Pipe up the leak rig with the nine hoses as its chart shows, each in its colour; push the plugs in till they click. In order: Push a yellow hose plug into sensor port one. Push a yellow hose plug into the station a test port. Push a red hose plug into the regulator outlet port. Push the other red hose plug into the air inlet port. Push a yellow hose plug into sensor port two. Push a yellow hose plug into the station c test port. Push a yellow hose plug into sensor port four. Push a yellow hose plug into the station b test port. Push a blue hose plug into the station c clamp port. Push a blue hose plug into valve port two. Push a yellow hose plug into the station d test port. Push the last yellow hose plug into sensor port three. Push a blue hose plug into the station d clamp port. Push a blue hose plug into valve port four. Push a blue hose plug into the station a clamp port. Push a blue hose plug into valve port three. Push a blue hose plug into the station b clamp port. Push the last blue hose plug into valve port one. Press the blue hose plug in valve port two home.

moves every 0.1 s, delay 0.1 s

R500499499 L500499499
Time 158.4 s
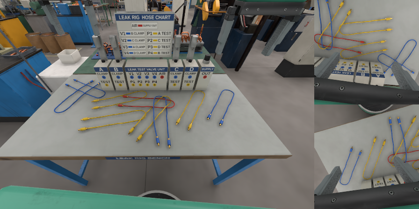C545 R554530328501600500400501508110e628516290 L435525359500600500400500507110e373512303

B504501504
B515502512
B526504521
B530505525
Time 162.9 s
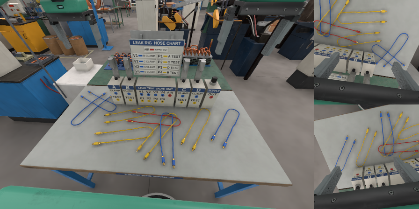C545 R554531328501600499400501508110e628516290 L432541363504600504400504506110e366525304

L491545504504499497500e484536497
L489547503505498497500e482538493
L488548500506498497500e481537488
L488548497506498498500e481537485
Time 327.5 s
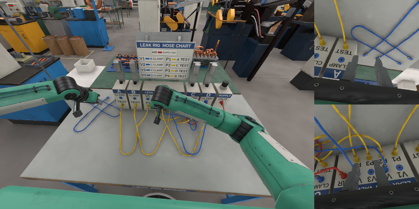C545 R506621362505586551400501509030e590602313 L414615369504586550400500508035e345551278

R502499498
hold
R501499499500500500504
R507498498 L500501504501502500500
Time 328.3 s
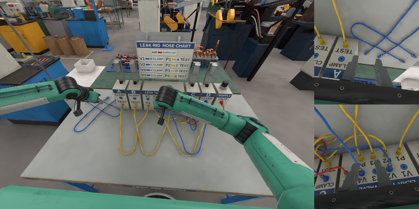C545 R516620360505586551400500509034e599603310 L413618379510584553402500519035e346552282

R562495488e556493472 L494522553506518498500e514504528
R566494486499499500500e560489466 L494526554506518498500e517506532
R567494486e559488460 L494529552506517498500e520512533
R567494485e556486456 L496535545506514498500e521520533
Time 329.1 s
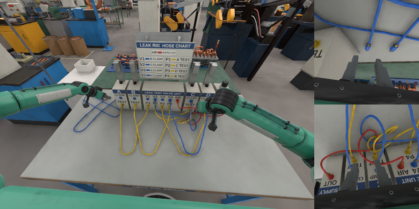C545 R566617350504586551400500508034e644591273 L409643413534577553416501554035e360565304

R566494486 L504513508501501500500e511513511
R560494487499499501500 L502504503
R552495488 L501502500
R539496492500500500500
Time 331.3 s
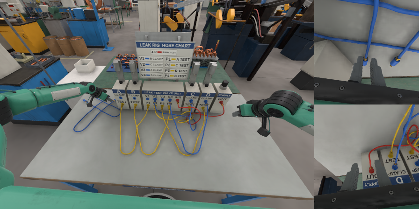C545 R601614343503587550400500507034e658573243 L408652412523590537415500553016e366564311

L499513497492500505500
L502514501e514505512
L502511501499500501500
L501506501
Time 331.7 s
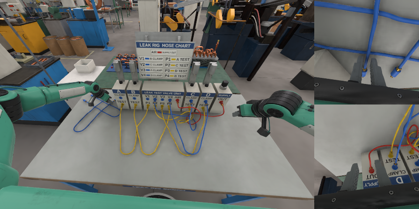C545 R601614343503587550400500507034e658573243 L409657412520593532416500554016e371566315

hold
hold
L500500500500500500484
hold
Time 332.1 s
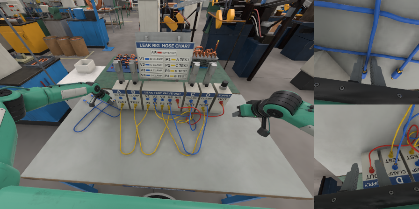C545 R601614343503587550400500507034e658573243 L409658413520593532415500553013e371566316

hold
hold
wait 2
L500496497500500499500
L499491494
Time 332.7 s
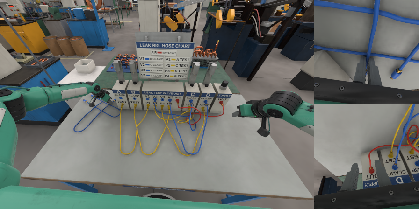C545 R601614343503587550400500507034e658573243 L409657413520593532415500553005e371566315

L495481490
L492473486
L490468484
L490467483
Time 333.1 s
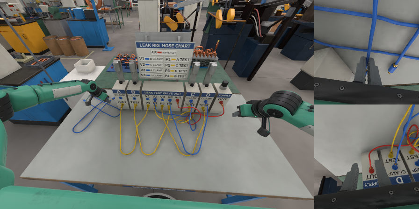C545 R601614343503587550400500507034e658573243 L406648408520593532415500553005e365561310

L490471478500502500500e481485481
L489478472500504500500e480488476
L489488463500507500500e478493472
L489496455500510500500e476499467
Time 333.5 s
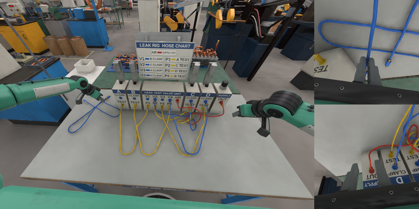C545 R601614343503587550400500507034e658573243 L402639397522593531418500558005e355556299

L489501451500512499500e477500464
L488503449499513499500
L489504449499513500500
R500499499 L490505450500512500500
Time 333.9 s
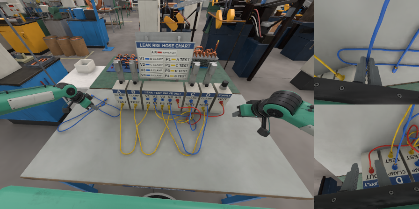C545 R601614343503587550400500507034e658573244 L397640377527593527430500571005e346556283

L493510459500510500500
L497515471500508500500
L503523487
L507528498499502500500
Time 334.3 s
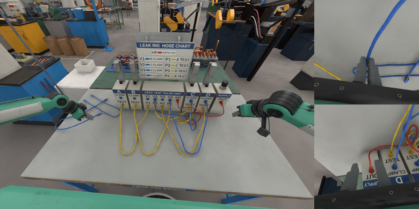C545 R601614343503587550400500507034e658573244 L396647365530592524438500579005e342558275

L509528504
L508524505e508504519
L506516503e506501514
L503507501501500500519
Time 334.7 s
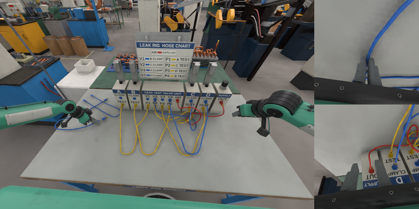C545 R601614343503587550400500507034e658573244 L399657366530593522439501579005e345560281

L502502500
hold
hold
L500499499
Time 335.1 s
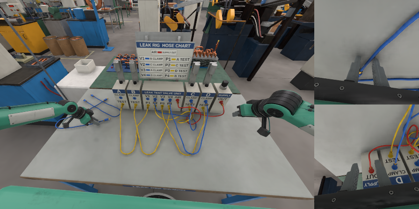C545 R601614343503587550400500507034e658573244 L399657367530593523439500579024e345560282

L500495499
L501489501501500498510
L504482504504500495500
L507479507506500493500
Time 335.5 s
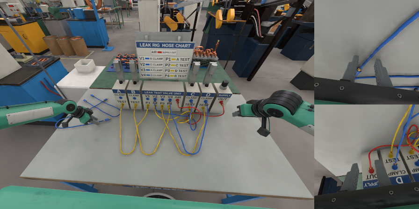C545 R601614343503587550400500507034e658573244 L400653367533591525439500579034e344560280

L507481507506500493500
L506485506505500494500
L503492503
hold
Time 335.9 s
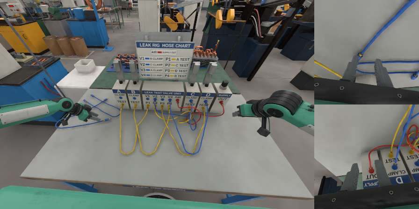C545 R601614343503587550400500507034e658573244 L402648370540586531439500579034e343560278

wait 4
L501500499
hold
hold
hold
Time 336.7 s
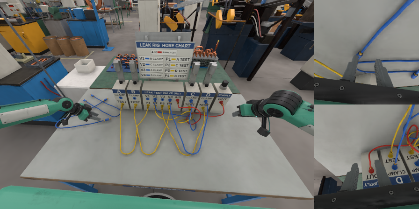C545 R601614343503587550400500507034e658573244 L402648370540586531439500579034e343560278

L502499499500503499500
L505499499501508499500
L507500500501513499500
L509501500501517499500
L510501500501518499500
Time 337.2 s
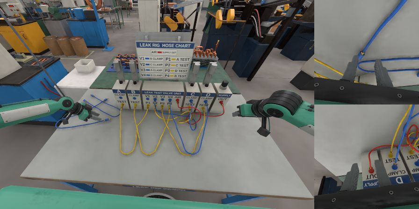C545 R601614343503587550400500507034e658573244 L404648370545586526450500587034e345561281

L510502499501517499500e508503517
L510508500500513499500
L511513502500508499500
L512516502
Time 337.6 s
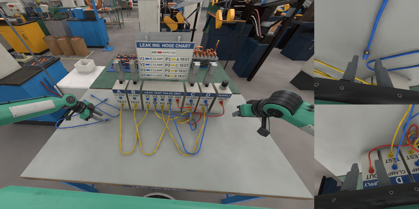C545 R601614343503587550400500507034e658573244 L408651371551585515470500595034e348563286

L510515502
L507511500
L504506500
L502502500
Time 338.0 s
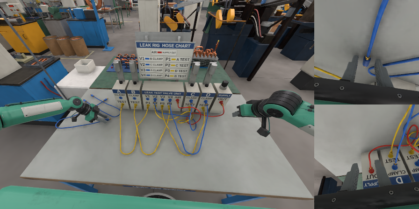C545 R601614343503587550400500507034e658573244 L412657372551585515471500596034e349566289

hold
hold
L500500499500501500466
hold
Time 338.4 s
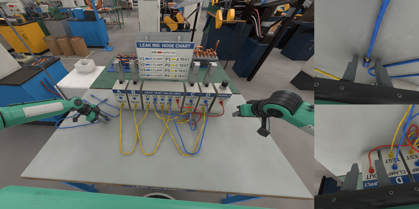C545 R601614343503587550400500507034e658573244 L412657372551585515472500596033e350566290

L500500499500500500500
hold
hold
hold
L498499498
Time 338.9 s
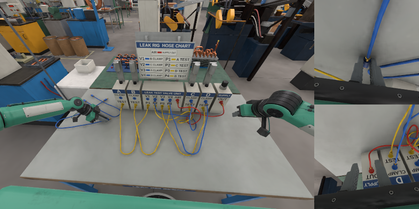C545 R601614343503587550400500507034e658573244 L412657372551585515472500596014e350566290

L492498496
L485495495
L481490494
L480483494
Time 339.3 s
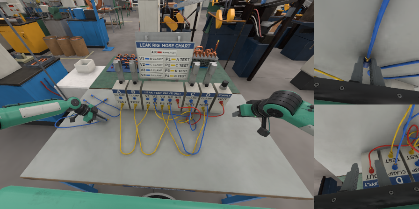C545 R601614343503587550400500507034e658573243 L407656370551585515472500596014e347565286

L483478494
L486478495
L490482496e496493492
L494488497e498495496
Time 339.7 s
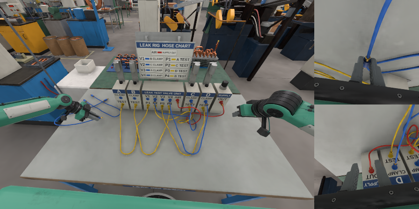C545 R601614343504587550400500507034e658573244 L401647369551585515472500596014e345563280

L497494498e500496501
Le501498503
L500498500
hold
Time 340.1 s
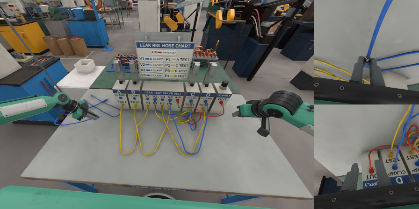C545 R601614343503587550400500507034e658573244 L400646368551585515472500596014e344561280

L502496500500499500500
L505491501500496500500
L509482503500491500500
L515473506500486500500
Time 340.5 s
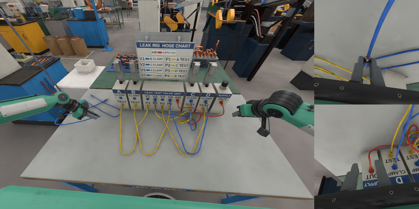C545 R601614343504587550400500507034e658573244 L402643369550585518466501594014e344560279

L522468509500480500500
L529467513500474501500
L532471514501470500500
L533479514501469500500
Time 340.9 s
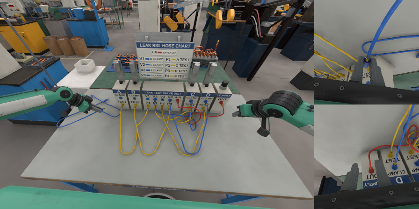C545 R601614343504587550400500507034e658573244 L413630374540585534436500577014e344556280

L531487513500469500500
L531492514500468500500
L532494514500467500500e519508536
Re500500501 L531497514500468500500e523516538
